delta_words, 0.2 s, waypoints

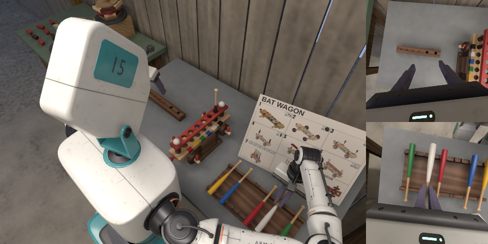R 286 917 357, -16 98 -14, -70 -1 71, 9. L -192 746 844, 17 94 29, 86 0 -51, 80. Base. Camera 987, -7 76 64, 100 9 0

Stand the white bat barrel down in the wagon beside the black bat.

R left 21 up 31 away 32 tipaway 6 ccw 1 tipright 5 close 9 L right 0 B500500500
